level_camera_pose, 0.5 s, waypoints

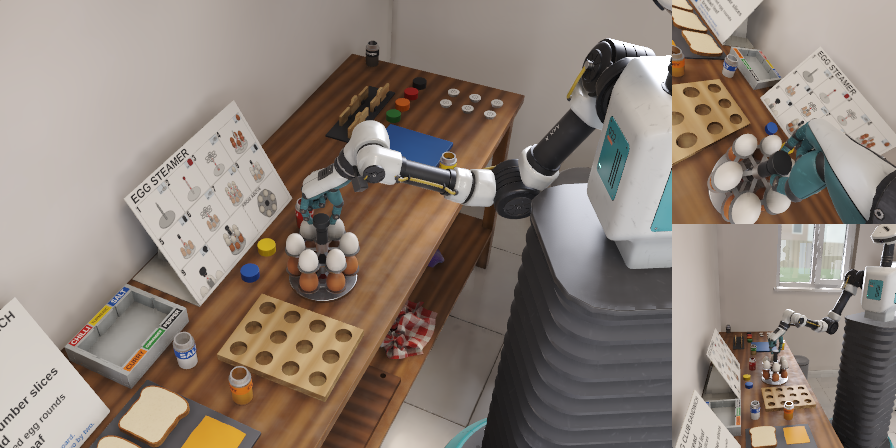R -46 1085 1222, 0 100 0, -100 0 4, 19, tips 14 23 124, 15 69 125, 7 44 63, -10 41 57, -22 41 52. Base. Camera 1268, -1 67 74, 100 1 0
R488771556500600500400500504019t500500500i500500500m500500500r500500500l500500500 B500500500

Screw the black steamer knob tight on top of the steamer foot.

R488771555501600500452500588004t502516497i502484496m500501499r499502498
